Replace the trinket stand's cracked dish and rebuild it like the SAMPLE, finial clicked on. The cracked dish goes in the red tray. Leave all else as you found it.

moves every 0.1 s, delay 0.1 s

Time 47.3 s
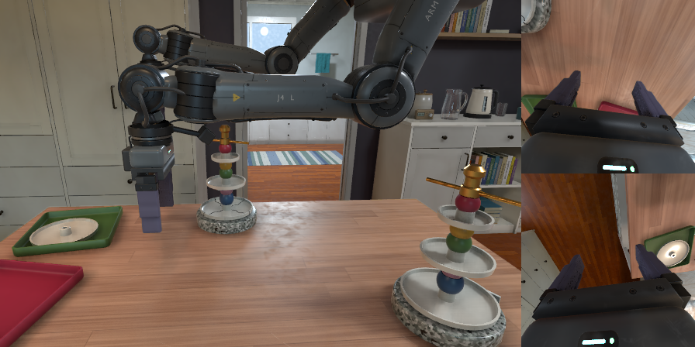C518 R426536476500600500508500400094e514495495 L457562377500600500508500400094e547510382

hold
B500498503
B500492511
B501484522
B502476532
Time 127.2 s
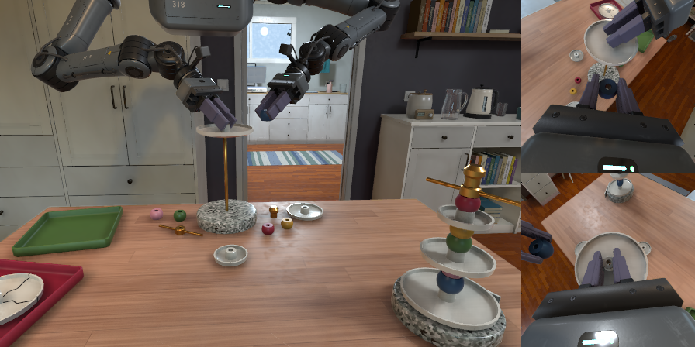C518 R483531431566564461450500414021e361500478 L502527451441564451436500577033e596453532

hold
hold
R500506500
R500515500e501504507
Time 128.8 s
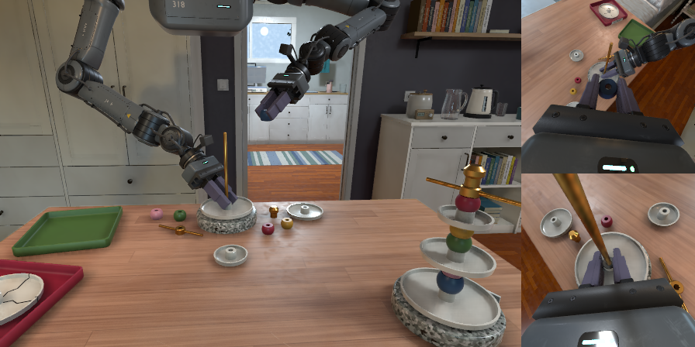C518 R483579431566564461450500414025e371508487 L502527451441564451436500577033e596453532

hold
hold
hold
R495492502 L495500496
R491485505 L489499491
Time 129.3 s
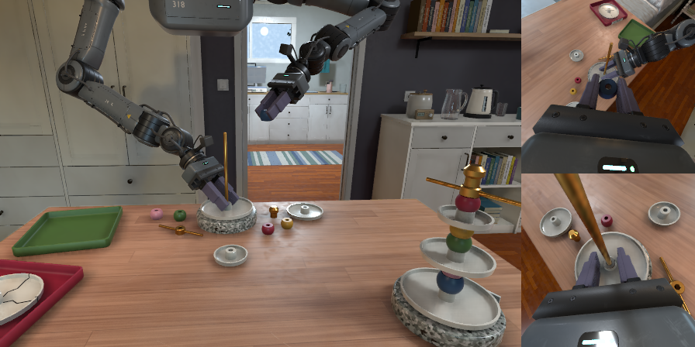C518 R482578431566564461450500414034e369507487 L502527450441564451436500577033e596454531

R486484506 L479497483
R484485506500500500511 L472496476
R476490505 L466496471
R468497504 L465496471
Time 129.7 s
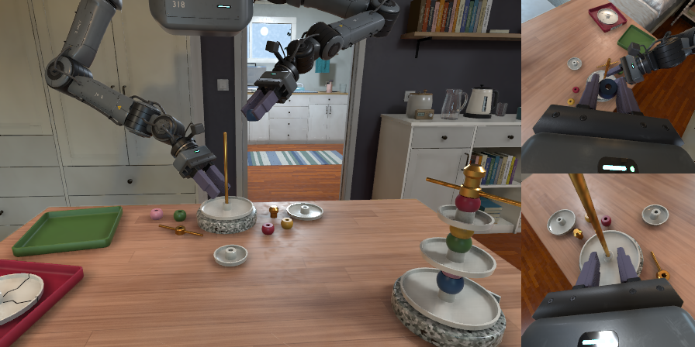C518 R474571433566564461449500414034e360504488 L490525440441564451436500577033e591461518

R459500505 L469497475e481512463
R452501506 L475499480
R449504505 L483503486
R450509503 L490508492
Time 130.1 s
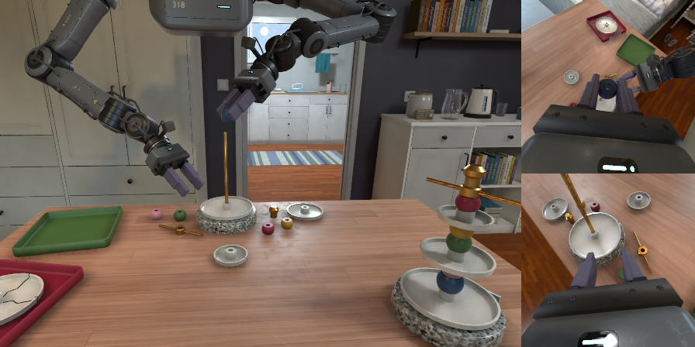C518 R453572436566564461449500414045e344496492 L478525431441564451436500577033e583466505

R455515501 L496510496
R460519498 L499510499
R472517497 L500506500
R483512498
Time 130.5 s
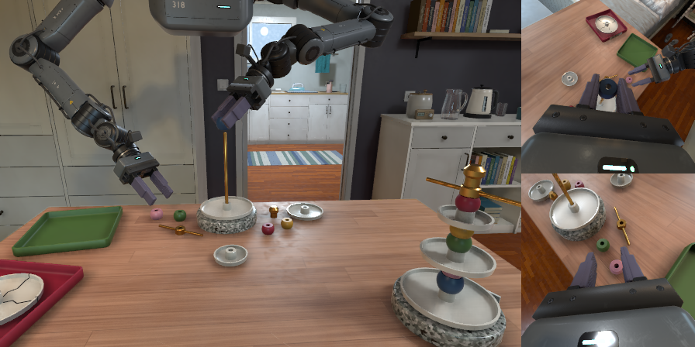C518 R436579435566564461450500414045e337491494 L477529430441564451436500577033e582468504

R493506499
R498502500
hold
hold
L501502501
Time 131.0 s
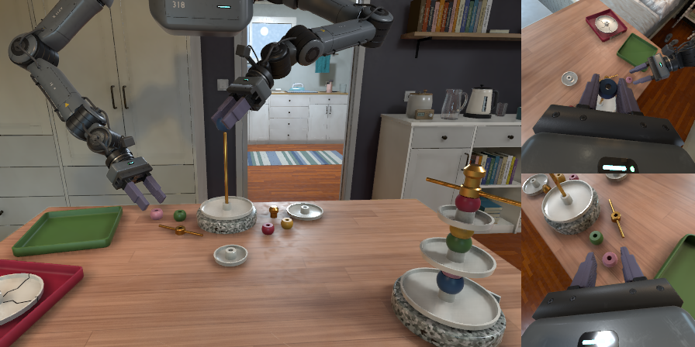C518 R434581435566564461450500414045e336490494 L477529430441564451436500577033e582468504

L502504501
L501507501
L500508500
hold
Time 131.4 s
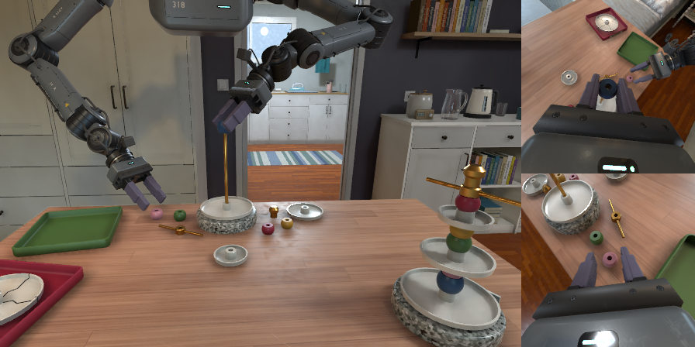C518 R434581435566564461450500414045e337490494 L478532430441564451436500577033e581469504

L500501500
hold
hold
R501502499 L500506500
R502504498 L500514500
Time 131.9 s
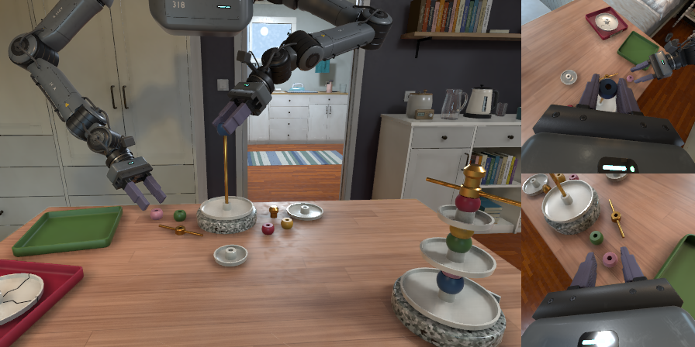C518 R434581435566564461450500414045e337491494 L478532430441564451436500577033e581470505

R503505499 L500525501
R503505499 L501535500
R503505499 L500542500
R502504498 L500545500
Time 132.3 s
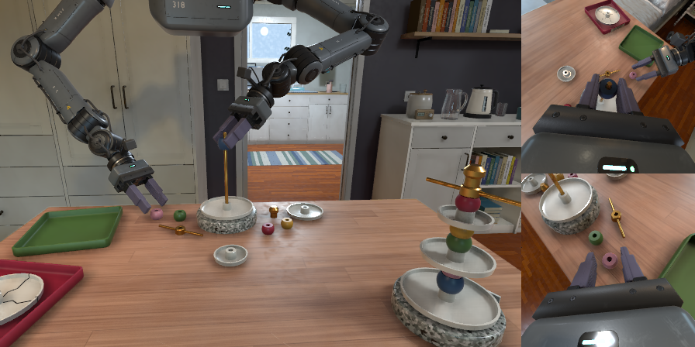C518 R436583434566564461450500414045e339492493 L478545430441564451436500577033e577476505

R502504498 L500547501
R501504499 L500545500
R501504500 L500541501
R501504500 L500535501
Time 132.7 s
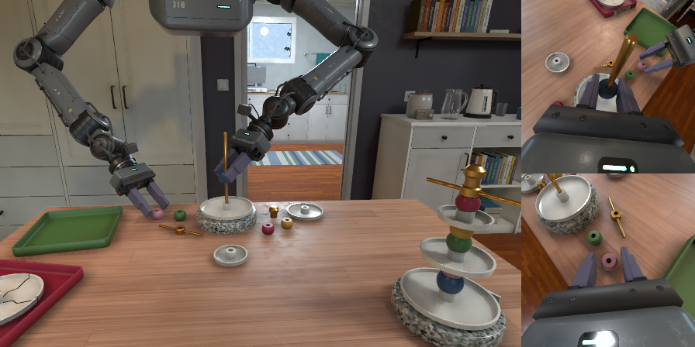C518 R436585434566564461450500414045e340493493 L478566430441564451436500577033e570485505

R502504499 L501524500
R501504499501500501467 L501514500501500499516
R500504500 L500506500
R500503500500500500500
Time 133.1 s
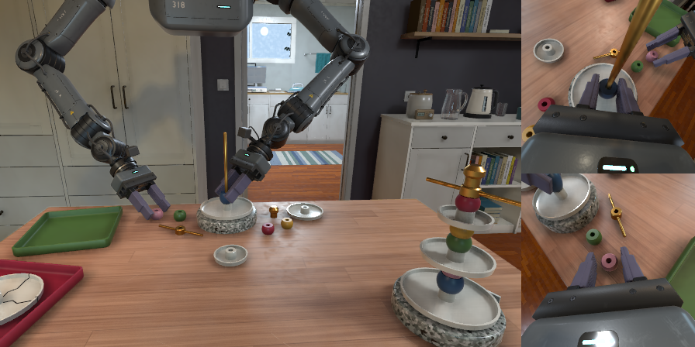C518 R437587433566565462450500414045e341494493 L478575430441565451436500577033e567488505

hold
hold
hold
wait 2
R500492500 L504492503
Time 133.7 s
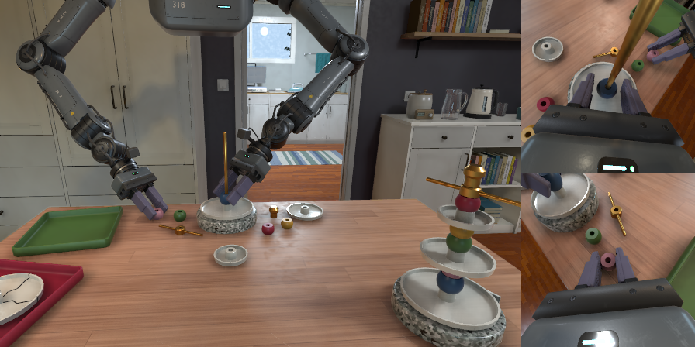C518 R437587433566564462450500414029e342495493 L478575430441565451436500577049e567488505

R501482500 L508485506
R507472499 L511484507
R513464499 L513487508500500500485
R520457498 L518494508
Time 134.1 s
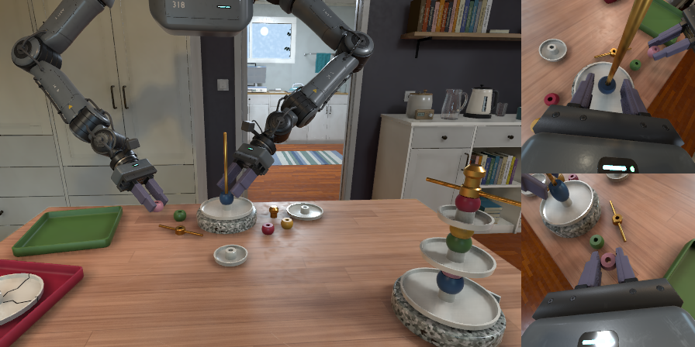C518 R439578433566565462450500414029e337490492 L481569433441565451436500577049e573484508

R526454498e498496496 L523503507
R530453497 L532509509
R532455498 L541511512
R534457498 L545512511
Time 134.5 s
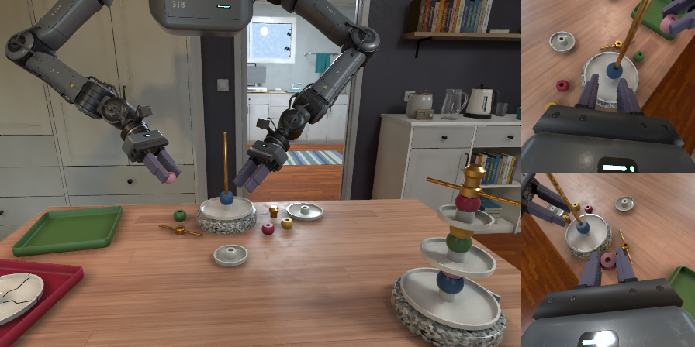C518 R451557432566565461450500414029e338490488 L494571437441565451436500577034e579480515

R536458498 L545512509
R538460497 L545511507
R539462497 L547510506
R538464497 L544509504
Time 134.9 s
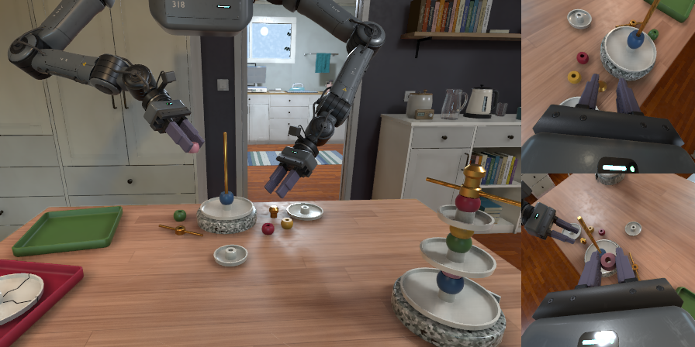C518 R467539432566564461450500414029e348494480 L514576441441565451436500577034e584476520

R535467497 L539508503
R527478498 L529506502
R519490499 L518504502
R509502500 L507503501
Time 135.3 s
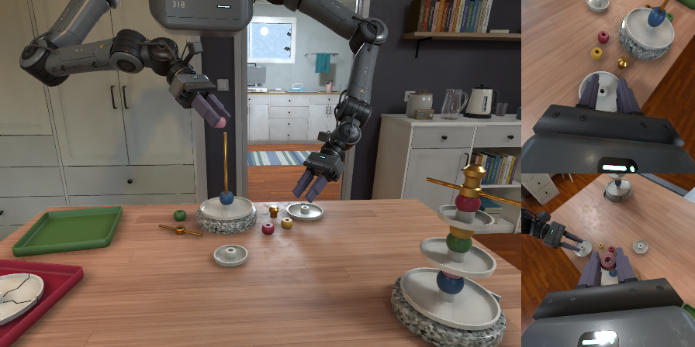C518 R481527431566564462450500414029e360497473 L530579442441565451436500577034e586474522

R503508500
R500507500 L499500500
hold
hold
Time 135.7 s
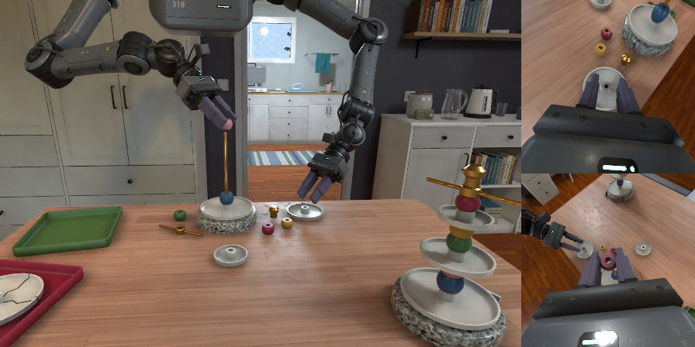C518 R482529431566564462450500414029e360498474 L531579443441565451436500577034e586474522

hold
R500503501
R499505501
R499507501
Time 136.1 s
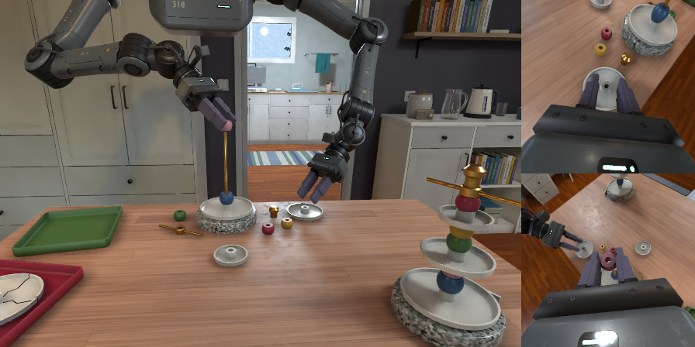C518 R482530431566565462450500414029e360498474 L531579443441565451436500577034e586474522

R500507500
R500504500
R500501500
hold
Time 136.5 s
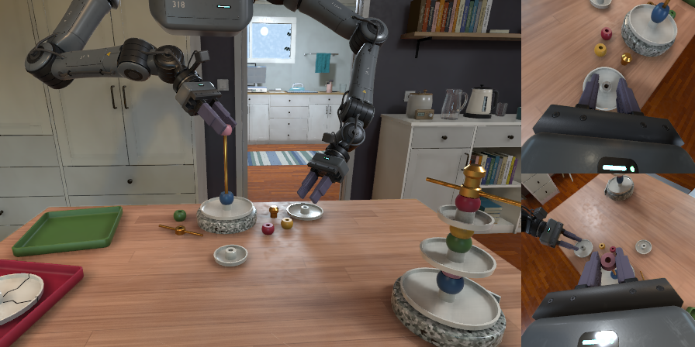C518 R482532431566564462450500414029e359498475 L531579443441565451436500577034e586474522

hold
R500507500 L499503499
R500516500 L497505497
R500528500 L496506497
R500539500 L497506498
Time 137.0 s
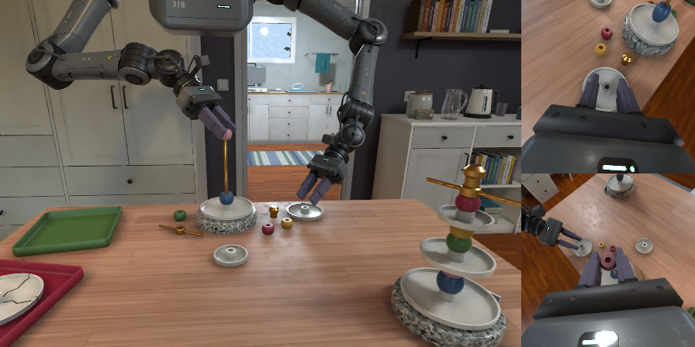C518 R482537431566565462450500414029e360499477 L530581442441565451436500577034e584475521

R500546500 L498505499
R500549500e508510513 L498505499
R500545500 L499505499
R500539501 L499505499
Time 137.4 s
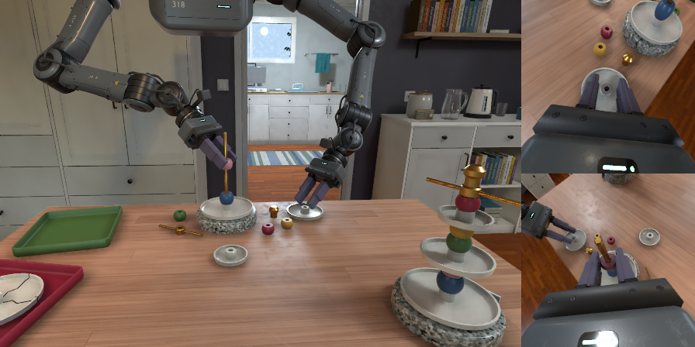C518 R482558431566564462450500414029e363503481 L529583441441565451436500577034e583477520

R500528500 L499505499
R499517500500501500516 L499505499499500500478
R499507500 L499504499
L499503499
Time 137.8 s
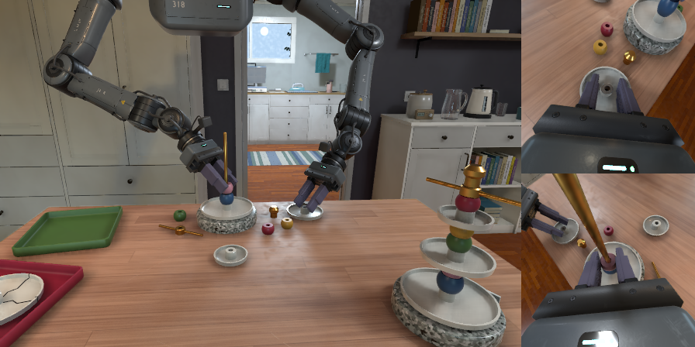C518 R482569431566564461449500414029e365504483 L528585441441564451436500577034e582479519

hold
hold
hold
hold
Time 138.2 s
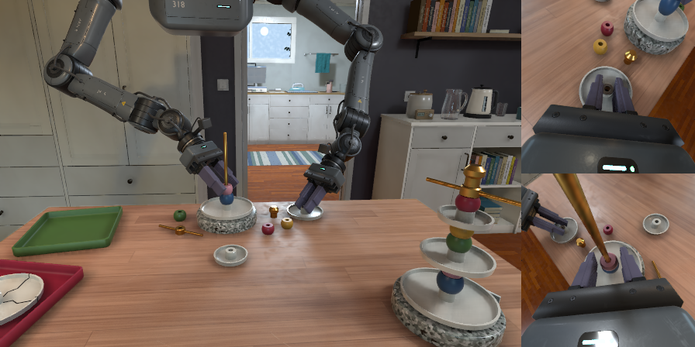C518 R482569431566564461449500414045e365505483 L528586441441564451436500577021e581479519

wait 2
R496493503 L500493500
R492486505 L499484500
R488485505 L496476499e511483501
R486488505 L490469498e512481502
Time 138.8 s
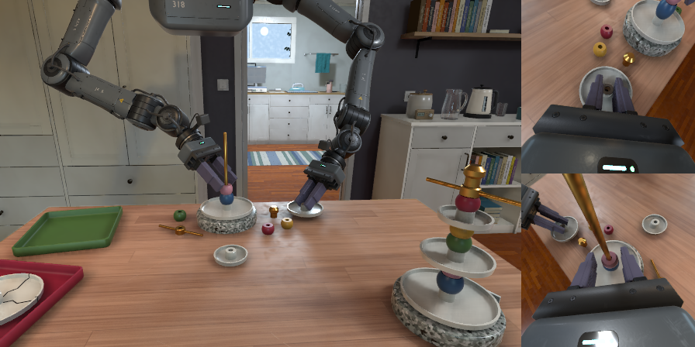C518 R480565432566564461449500414045e361503483 L528581441441564451436501577021e584475520

R481500503 L482464496
R476512501 L475462497
R467522499 L471460496
R460527499 L471458495
